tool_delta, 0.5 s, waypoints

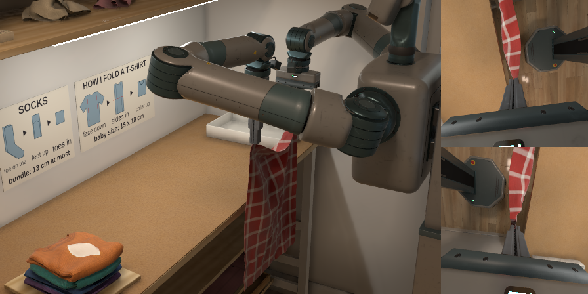R 231 668 1869, -2 100 1, -86 -2 51, 3. L 93 635 1635, -2 100 1, 86 2 -51, 1. Base. Camera 892, 0 37 93, 100 1 0

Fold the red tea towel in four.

R499521591493501500497 L500473594506501500499 B500500500
